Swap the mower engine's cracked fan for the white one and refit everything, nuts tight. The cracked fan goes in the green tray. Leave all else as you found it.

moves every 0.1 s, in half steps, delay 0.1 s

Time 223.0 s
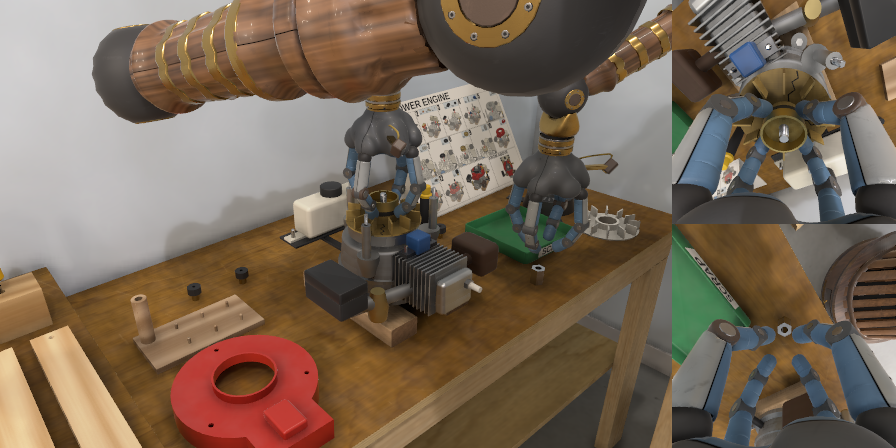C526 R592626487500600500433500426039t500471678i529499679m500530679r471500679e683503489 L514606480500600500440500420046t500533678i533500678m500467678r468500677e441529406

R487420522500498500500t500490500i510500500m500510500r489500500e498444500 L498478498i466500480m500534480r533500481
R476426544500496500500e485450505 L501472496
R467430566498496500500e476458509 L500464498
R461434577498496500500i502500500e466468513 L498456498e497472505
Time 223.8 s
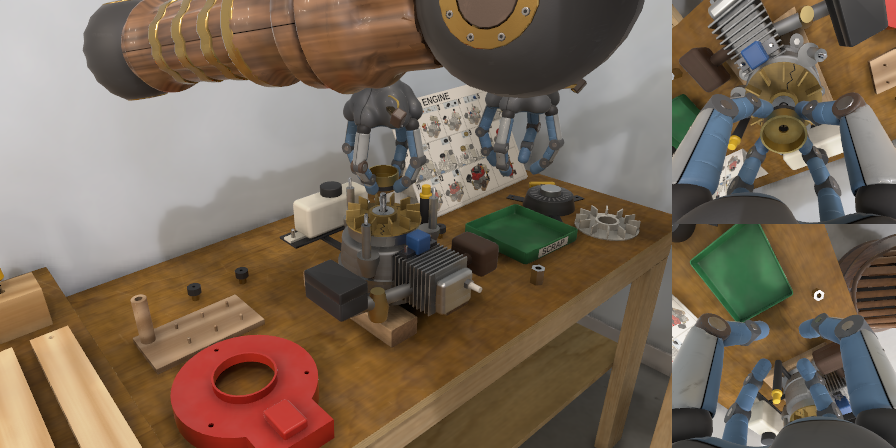C526 R580597511500600500436500423060t500460678i540500679m500540679r459500679e675486492 L514592481500600500440500420045t500533677i533500678m500468677r468500677e440521407

R465446568500496500500e456488515
R472456553 L498498498
R482470537502498500500
R490484516
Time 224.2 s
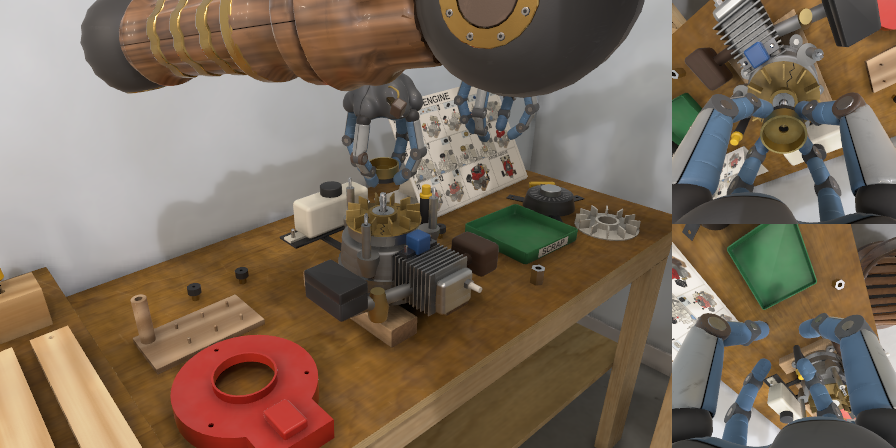C526 R573585526500600499439499421060t500460678i540500679m500540679r459500679e668483494 L513590481500600500440500420045t500533677i533500678m500468677r468500677e440520407

hold
hold
hold
hold
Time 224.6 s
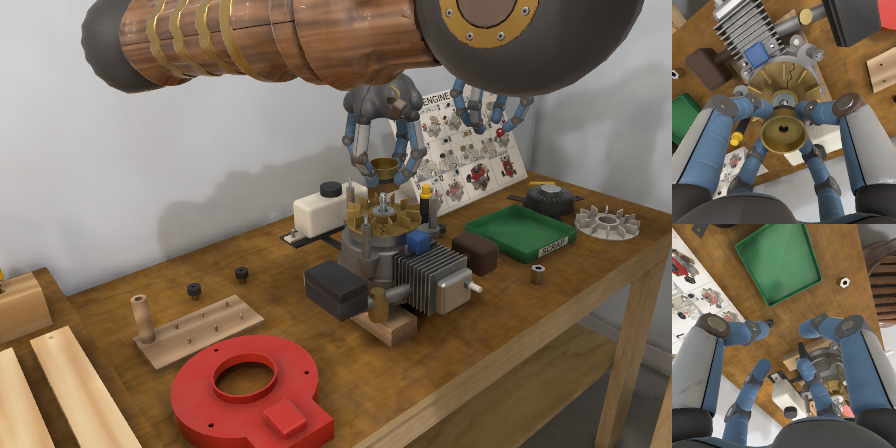C526 R572583529500600500439500420060t500460678i540500679m500540679r459500679e667483494 L514590480500600500440500420045t500533677i533500678m500468677r468500677e440520407

hold
R499498496
R497498495
hold
Lt500476487i466499480m499534480r533501481
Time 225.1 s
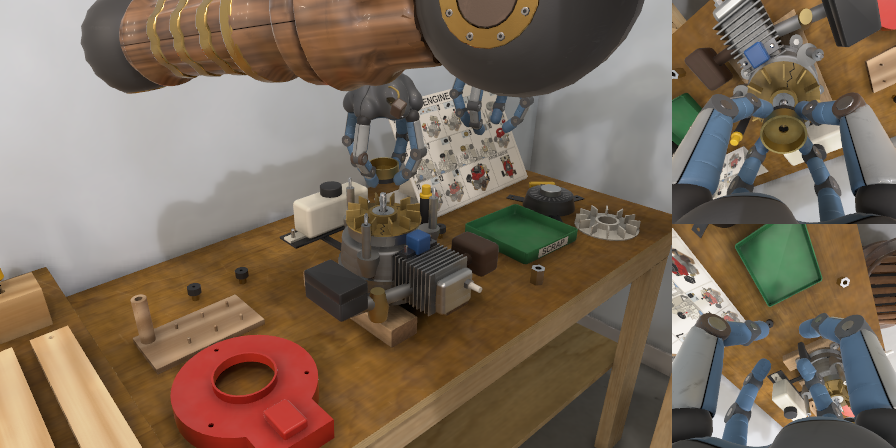C526 R572583528500600500439500420060t500460678i540500679m500540679r459500679e667483494 L514590480500600500440500420045t500533677i533500678m500468677r468500677e440520407

hold
hold
L485492486
R495498493 L469486475
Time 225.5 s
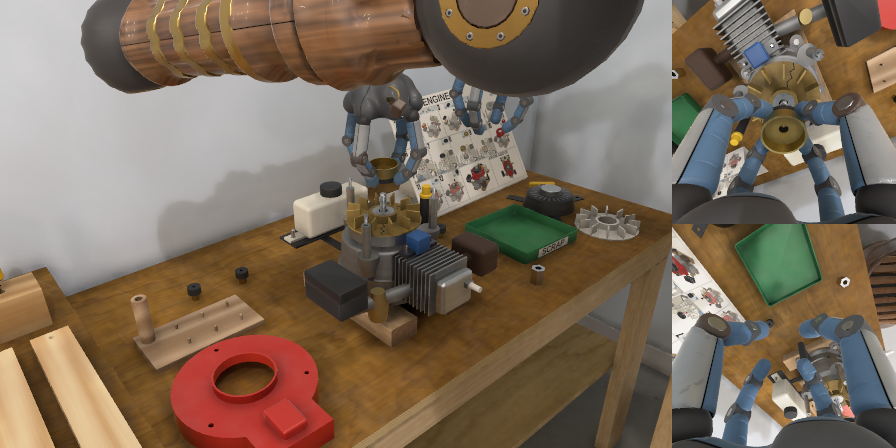C526 R572583528500600500439500420060t500460678i540500679m500540679r459500679e667483495 L513590480500600500440500420045t500532677i533500677m500468677r468500677e440520407

R480500479 L448486458
R459502462e464502513 L430490446e453496436
R436504445e445500517 L419492439e449494425
R421504431e430504519 L418490437e452496420
